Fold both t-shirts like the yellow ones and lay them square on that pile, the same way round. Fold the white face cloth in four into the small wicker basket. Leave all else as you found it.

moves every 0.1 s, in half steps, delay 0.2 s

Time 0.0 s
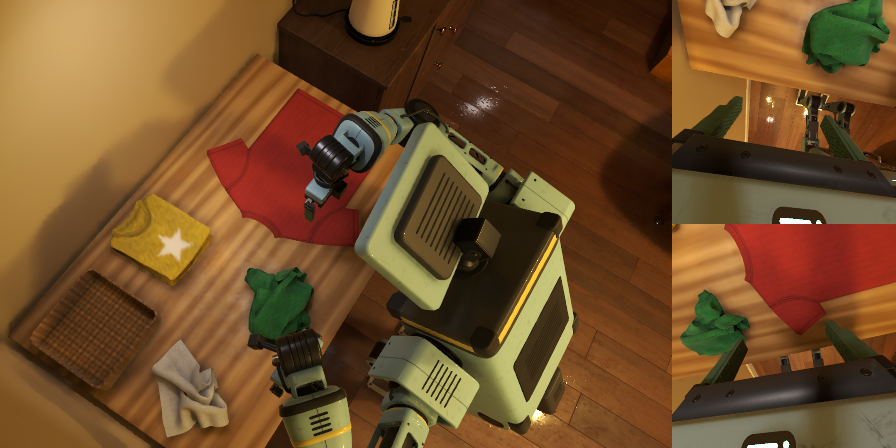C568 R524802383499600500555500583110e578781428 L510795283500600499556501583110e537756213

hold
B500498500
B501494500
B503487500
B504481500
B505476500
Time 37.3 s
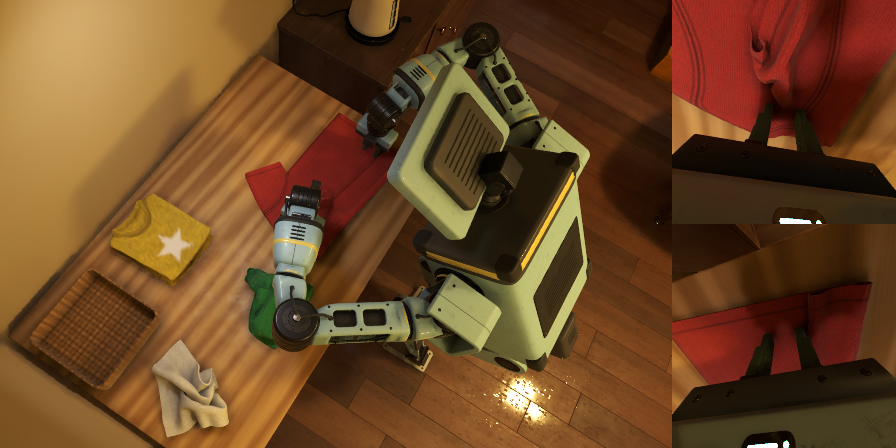C568 R562853448499600500583501444031e624782492 L512853380500600501583500444035e508790304

R495476505e501482496 L504464503500500500506e502478500
R493466505 L505448507e502470500
R491460504 L505438507500500500504e501468504
R489452506 L503428507e505466507
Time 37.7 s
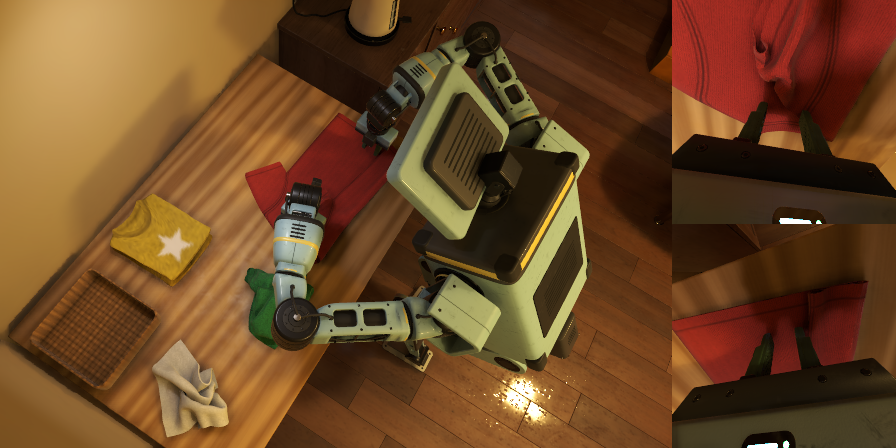C568 R562850449500600500583500444031e625780492 L512849380500600500583500444046e508788305

R488452508 L503426507
R493470505 L503452505
R498490502
L500500500
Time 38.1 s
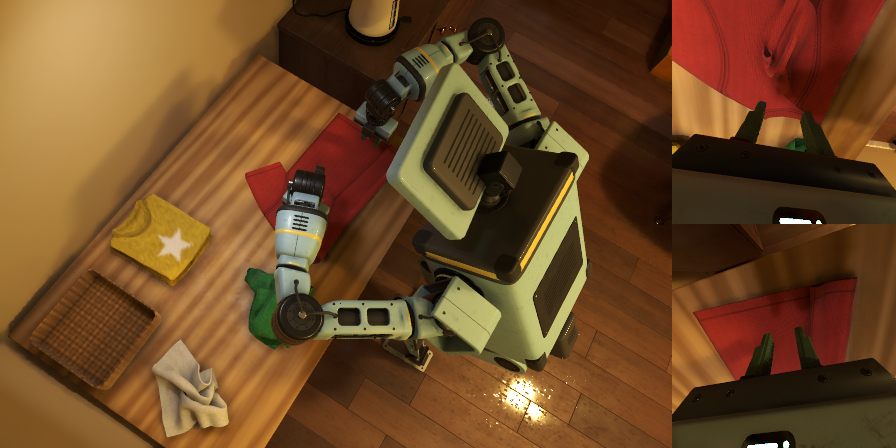C568 R560841450500600500583500444031e625776491 L513834382500600500583500444050e509781306

hold
R504500499500500500496 L501502504500502500497
R524502490 L507508528498512500500
R544502484500500500491 L515514552496522497500
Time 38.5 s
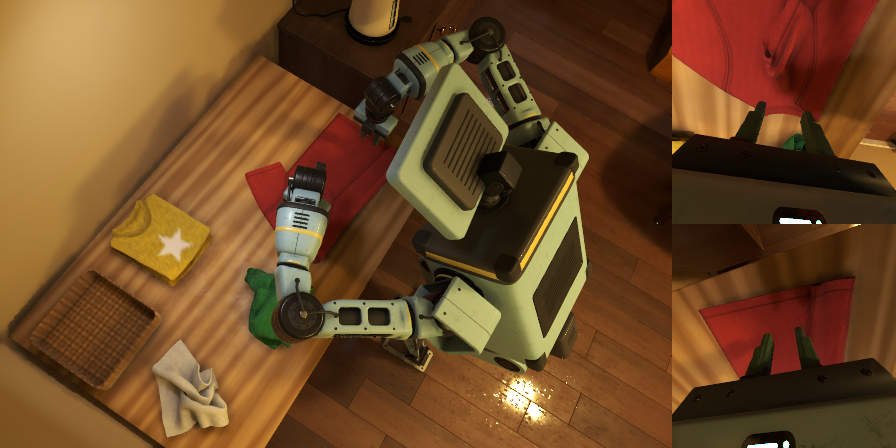C568 R559839450500600500583500444031e625775490 L513832382500600500583500444050e509780306

R554504482 L517518560496526497500
R552506482498500500496e526496511 L515518558496526497495
R546508482e523494508 L515520552496526497500
R539510485500500498496 L514522545496526497497
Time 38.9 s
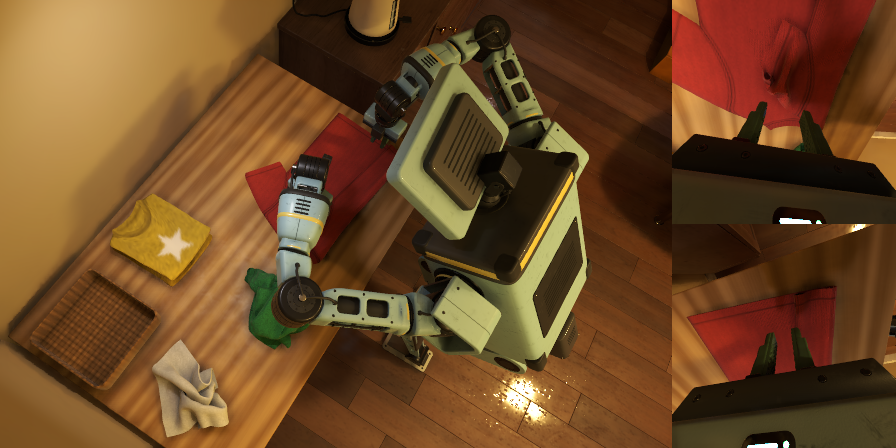C568 R567840447500600501583501444022e629775493 L516834391501600498575497434047e509781316

R535512488 L511524539499524496500
R529512489500500500496 L508522532499524496497
R520514492 L506524522496526497500
R511516494 L504526513496524497500
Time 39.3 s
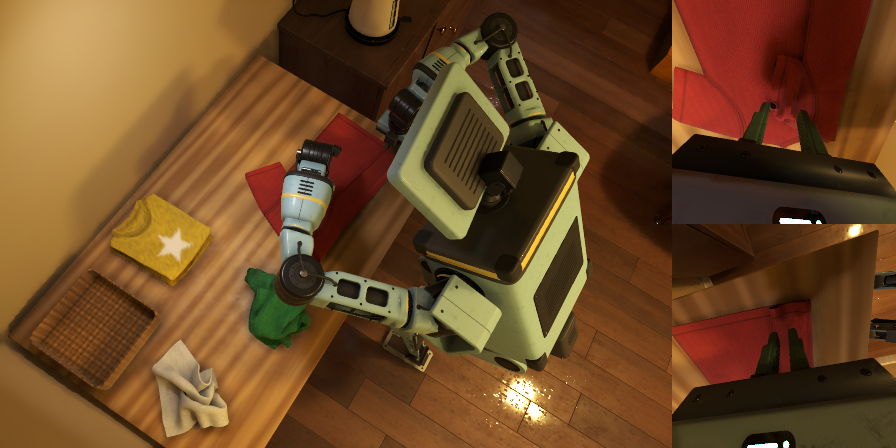C568 R576842444500600500583500444014e633775494 L519839401503600495561494421039e510783328

R506520499 L501530504498516498500
R502524500 L500532500e499512504
R500530500 L500536500e500508502
R500534500 L502536502e499516504
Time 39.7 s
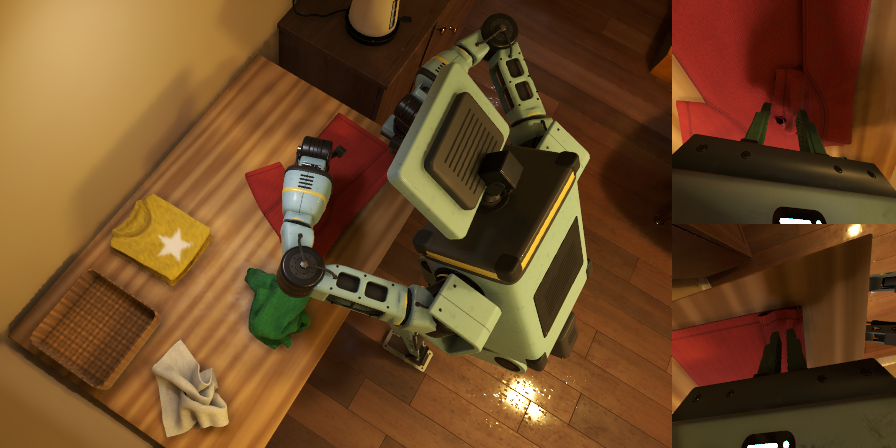C568 R579845442500600500583500444009e634776495 L520844404504600492547491412036e510787333

R500528500500502500500 L500530500e498516498
R500520500 L500520500
L500510500
R500504500
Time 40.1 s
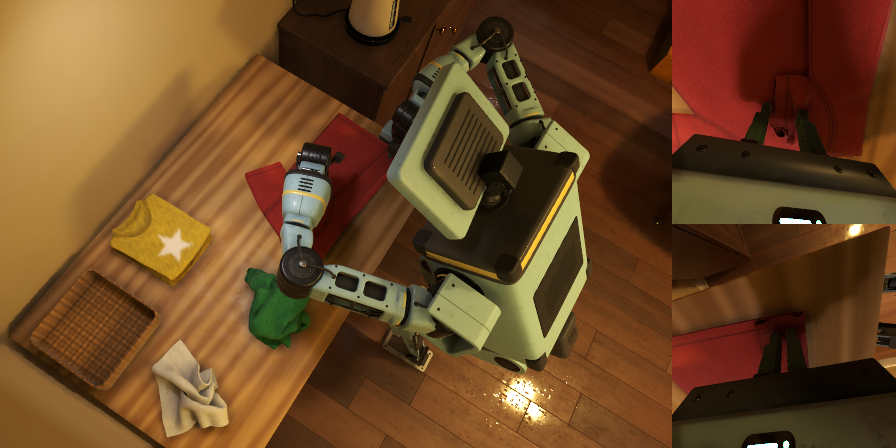C568 R579852443500600500582500443009e633780495 L520852404504600492546491412036e510790333

hold
hold
L503504496500500500493
L503504496500500500490
L503504494
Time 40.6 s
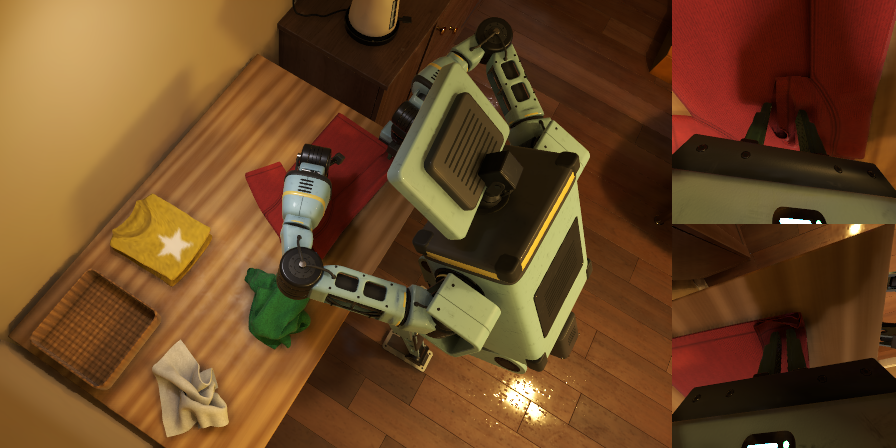C568 R579853442500600500582500443009e633780495 L520853404504600492546491412036e510790333

L501502494500500500492
L501502494
L501502494498500500496
L501502494
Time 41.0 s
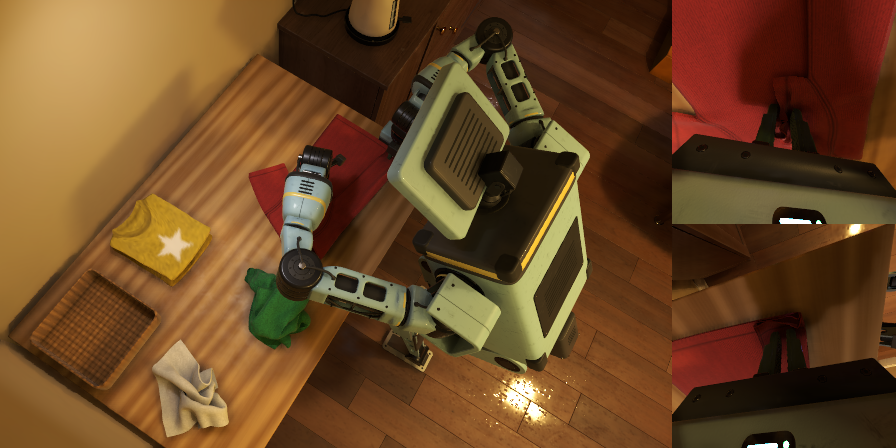C568 R579853442500600500582500443009e633780495 L520853403504600493546492412018e510790332

L501502494500500500495
L503502494
L503502496500500500497
L501502496
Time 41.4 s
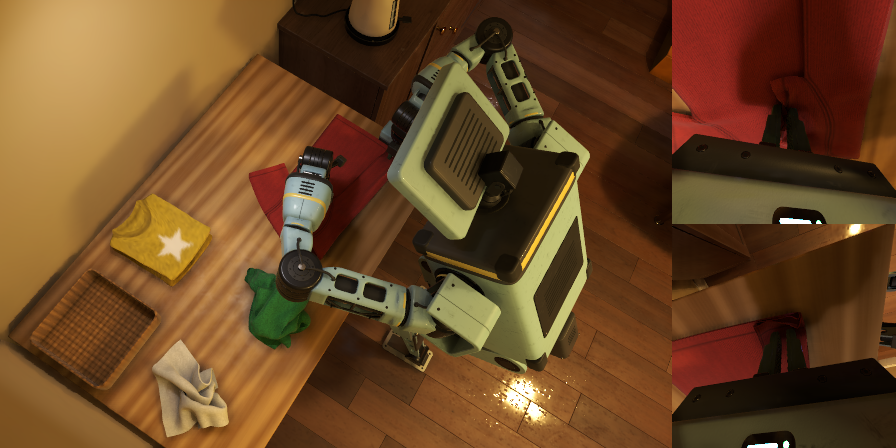C568 R579853442500600500582500443009e633780495 L521853402504600492546491412009e510790331

L501502494
L501502494
L503502494
hold
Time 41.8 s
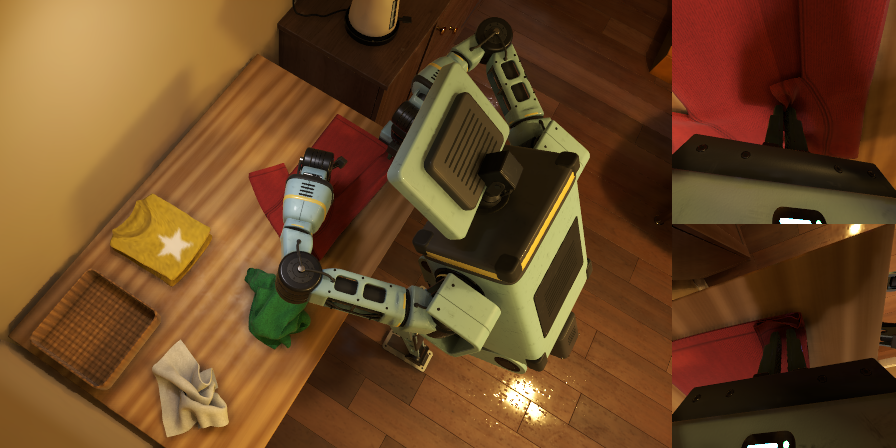C568 R579853442500600500582500443009e633780495 L521853401504600493546492412005e509790331

hold
hold
L500500498
L510488492
L519472483
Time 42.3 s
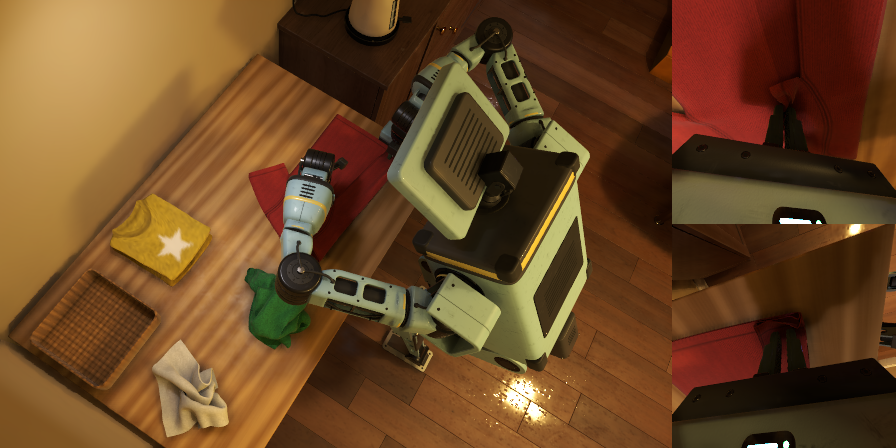C568 R579853442500600500582500443009e633780495 L522853401504600493546492412005e509790330

L524464480
L526464481
L526466481
L526470479500498500500e501476484
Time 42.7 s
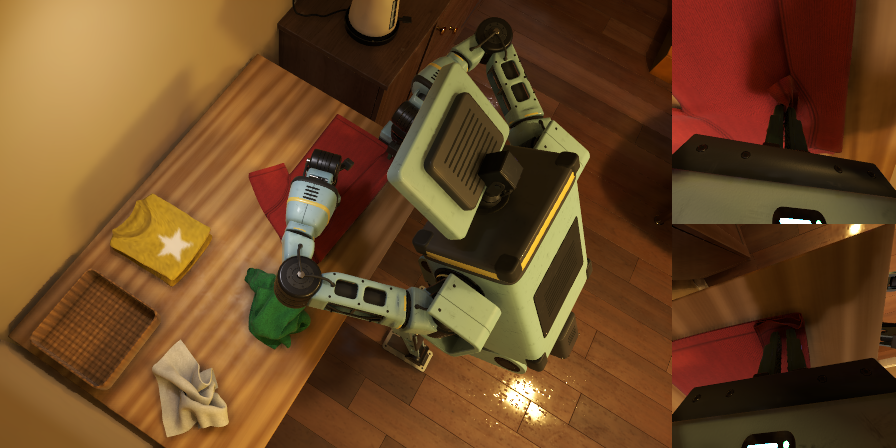C568 R579853442500600500582500443009e633780495 L526847397504600493546492412004e509788327

L528472479502496500500
L530474479502494502500
L530476479502492502500
L530476479504492501500
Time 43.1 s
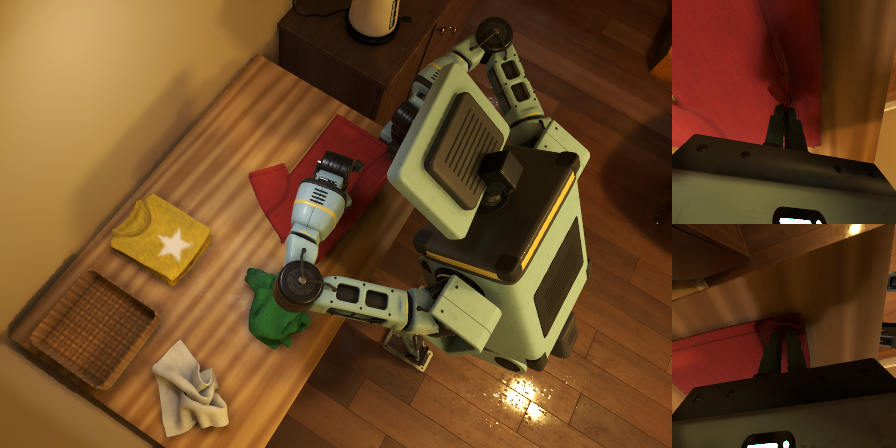C568 R579853442500600500582500443009e633780495 L532840393503600494548493413004e509783324

L530476479504494501500
L531478477504494503500
L533480476504492503500
L535482476504492501500e503482482
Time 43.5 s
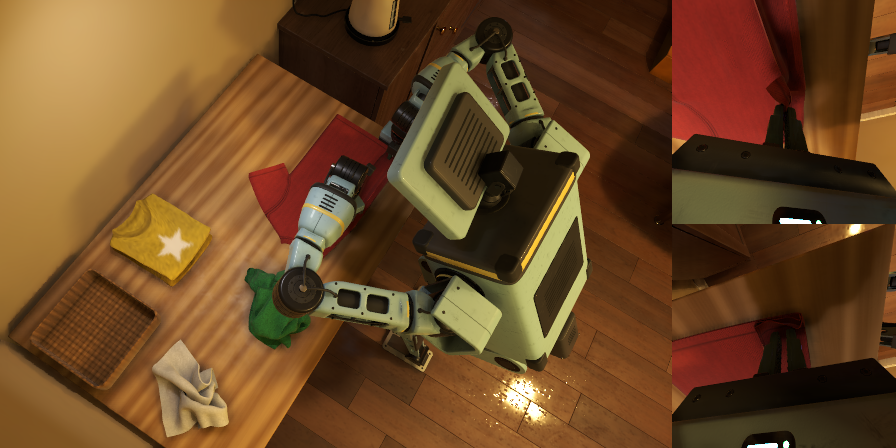C568 R579853442500600500582500443009e633780495 L538835388502600496553496415004e509781320

L535484476504492501500
L533486478504494503500
L519492485
L505498495500498500500
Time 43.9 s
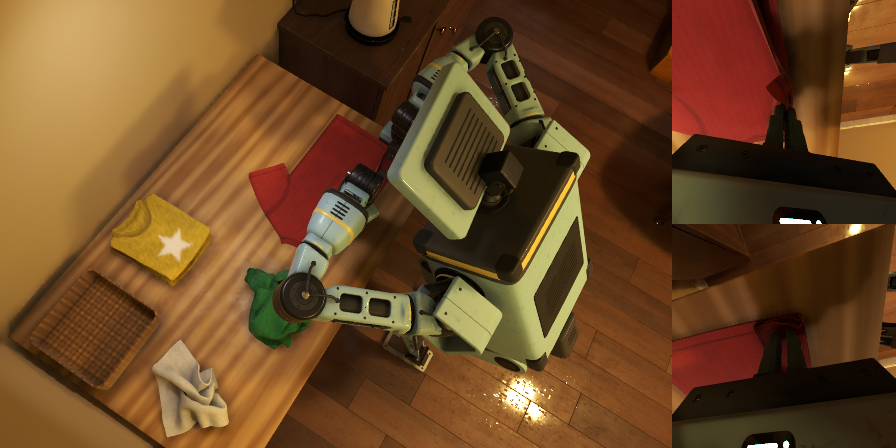C568 R579853442500600500582500443009e633780495 L546831382500600500558500418004e510777316

L500500500
hold
hold
hold
hold
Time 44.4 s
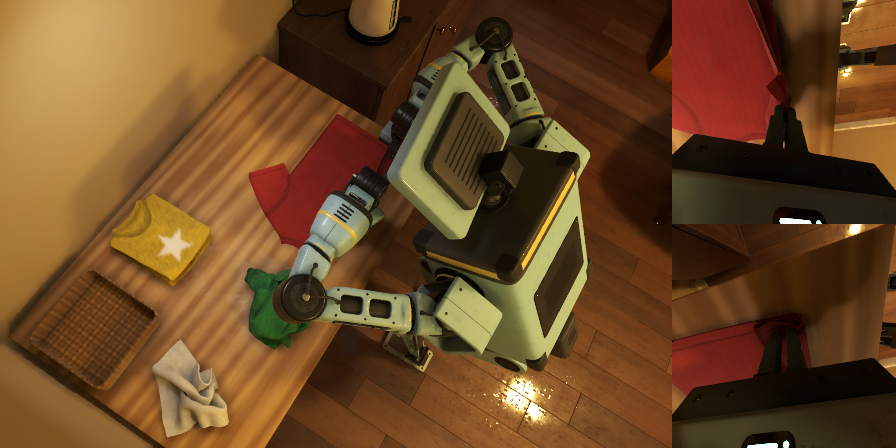C568 R579853442500600500582500443009e633780495 L548831381500600500559500419004e510776315

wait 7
L509496498497500495500
L517490495494500491500
L522490492494500491500
L524494492494500491500
L524498490492500488500
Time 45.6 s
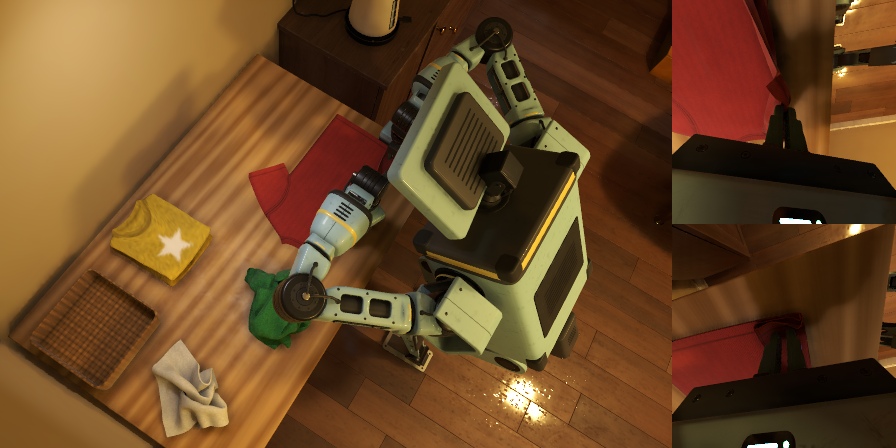C568 R579853442500600500582500443009e633780495 L549830381503600498559496419004e510776316

L524500490492500488500
L525504488
L527506489e502494502
L527512489e502492502
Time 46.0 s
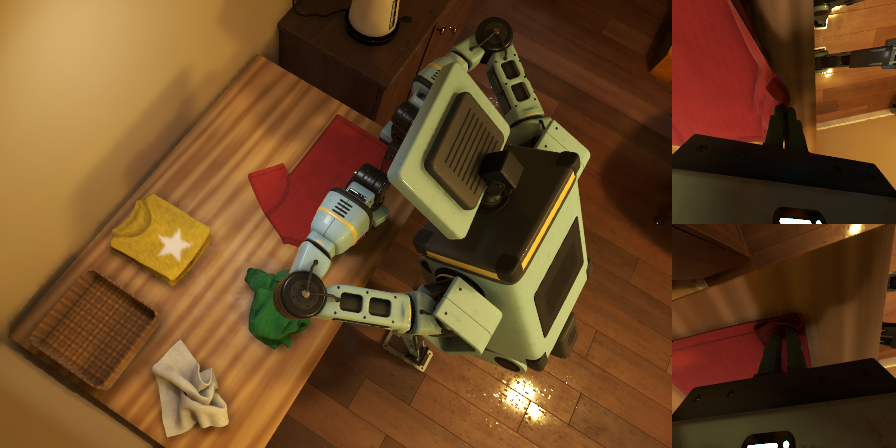C568 R579853442500600500582500443009e633780495 L555829379511599493558488420005e510777317

L527518487e499502504
L527522485e497508504
L527524485
L518516491
